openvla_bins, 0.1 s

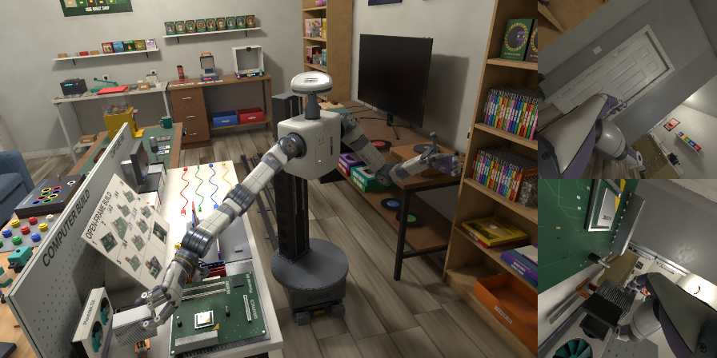R -315 335 840, -84 49 -23, 47 44 -77, 62, tips 15 8 124, 24 85 125, 6 85 125, -10 40 66, -21 39 60. L 627 -59 1242, -74 18 -65, -67 -9 74, 96, tips 15 12 123, 21 -106 124, 4 -106 125, -13 -107 122, -28 -104 102. Base. Camera 740, -8 -90 -43

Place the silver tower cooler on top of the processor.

128 128 128 128 128 128 165 128 128 128 128 128 128 128 128 128 128 128 128 128 128 128 128 128 128 128 128 128 255 128 128 128 128 128 128 128 128 128 128 128 128 128 128 128 128 128 128
